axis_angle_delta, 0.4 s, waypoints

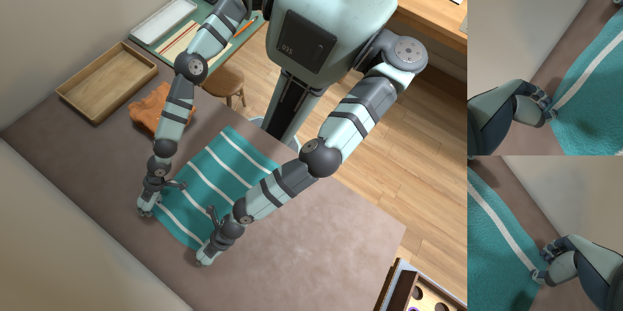R 692 -105 795, 3 2 -100, 99 10 3, 30, tips 13 18 104, 18 61 105, 3 61 106, -11 61 102. L 689 127 794, 3 -1 -100, -100 5 -3, 14, tips 13 -27 104, 17 -53 105, 3 -55 105, -11 -50 102. Base. Camera 651 145 1616, -32 -18 -93, -63 78 7

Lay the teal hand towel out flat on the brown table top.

right position: 0.0 0.0 0.9; rotation: 0.14 0.90 -0.41 0.1; gripper: 3.0; thumb: 0.0 0.0 0.1; index: 0.0 -0.1 0.0; middle: 0.0 0.0 -0.1; ring: 0.0 0.0 0.0
left position: -0.1 0.0 0.8; rotation: 0.22 0.97 -0.05 0.3; gripper: 1.7; thumb: -0.1 0.3 0.0; index: 0.0 0.1 0.0; middle: 0.0 0.0 0.0; ring: 0.0 0.1 0.0
base: 0.0 0.0 0.0
